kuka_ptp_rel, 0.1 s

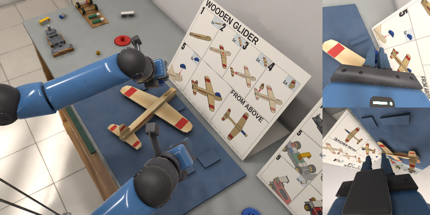R joints -8 -13 115 29 -55 101, 497 -68 131, 65 49 -58, -75 33 -57, 31. L joints -12 8 95 -27 -71 -106, 605 199 100, 58 31 -75, 75 -56 35, 14. Torso joints 706. Base. Camera 217 -419 811, 35 55 -76, 85 -53 0

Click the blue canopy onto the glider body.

L: PTP_REL {A1 -0.58, A2 -0.74, A3 -0.31, A4 -1.51, A5 2.89, A6 -4.83}
L: GRIP(0.5)
